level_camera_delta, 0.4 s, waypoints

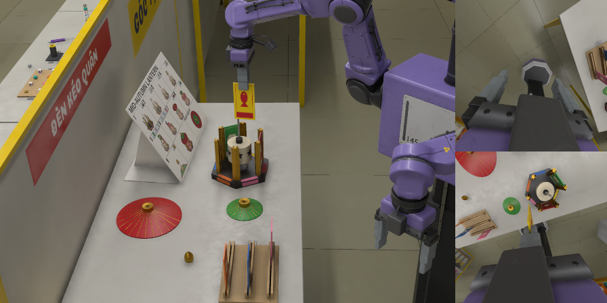R 4 888 1741, 0 100 -2, 24 2 97, 2. L 305 912 1026, 0 100 0, -69 0 73, 94. Base. Camera 1239, -3 54 84, 100 5 0

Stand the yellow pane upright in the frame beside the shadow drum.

R519497616502539500498 L500500501 B500500500
